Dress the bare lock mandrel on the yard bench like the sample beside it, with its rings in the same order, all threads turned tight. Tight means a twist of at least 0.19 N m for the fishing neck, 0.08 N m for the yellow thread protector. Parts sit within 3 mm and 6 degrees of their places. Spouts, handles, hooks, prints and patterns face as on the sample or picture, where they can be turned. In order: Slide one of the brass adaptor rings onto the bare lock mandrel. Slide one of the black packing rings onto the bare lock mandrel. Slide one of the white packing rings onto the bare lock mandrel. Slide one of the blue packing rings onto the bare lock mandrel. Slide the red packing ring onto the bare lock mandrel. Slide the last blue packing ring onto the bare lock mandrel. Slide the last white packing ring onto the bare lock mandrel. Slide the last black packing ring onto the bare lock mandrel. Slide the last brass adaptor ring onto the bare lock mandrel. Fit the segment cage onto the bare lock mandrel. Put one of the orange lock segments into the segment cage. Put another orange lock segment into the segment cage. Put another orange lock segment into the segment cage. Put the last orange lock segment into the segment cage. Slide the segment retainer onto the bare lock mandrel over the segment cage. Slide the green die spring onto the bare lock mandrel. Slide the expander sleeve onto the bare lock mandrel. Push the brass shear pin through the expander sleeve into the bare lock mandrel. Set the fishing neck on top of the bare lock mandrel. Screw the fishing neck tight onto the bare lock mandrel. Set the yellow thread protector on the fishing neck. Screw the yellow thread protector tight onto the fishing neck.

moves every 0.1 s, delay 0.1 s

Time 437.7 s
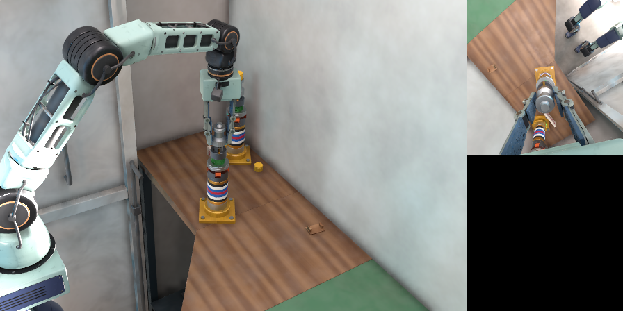C535 R498708571501600500400501492038e435625510

R499500498500554501500
R499500498500553501500
R499500498499553501500
R499500498499553501500
R499500498500554501500
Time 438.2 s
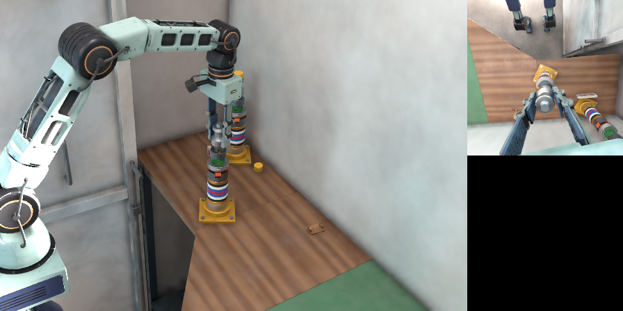C535 R498708571500600500441500581038e432625514

R498500498500554500500
R498500498500553500500
R498500498500554500500
R498500498500554500504
R499500498500554500500
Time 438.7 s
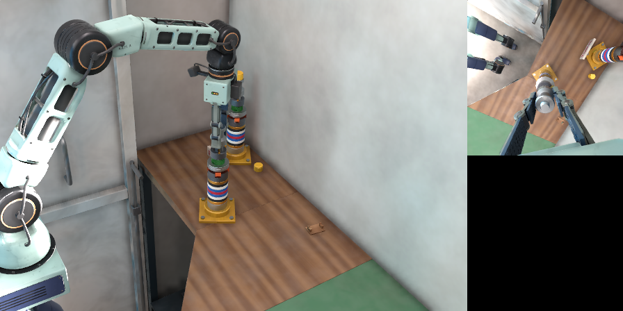C535 R498708570500600500539500592038e429624518

R499500499500553500500
R499500499500553500500
R499500499500553500500
R499500499500554500500e496500504
R499500499500554500500
